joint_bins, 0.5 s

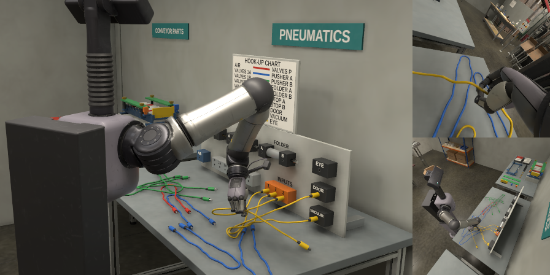R joints 129 39 22 111 121 82 32, 346 -264 946, 5 -21 -98, -98 -21 0, 0, tips 12 36 90, 17 39 91, 6 38 52, -9 36 47. Torso joints 825. Base. Camera -835 -832 1488, 84 50 -23, 51 -86 1

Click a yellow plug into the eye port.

97 111 136 134 123 100 152 0 126 123 136 126 135 138 128 128 128 128 129 127 128 128 128 128
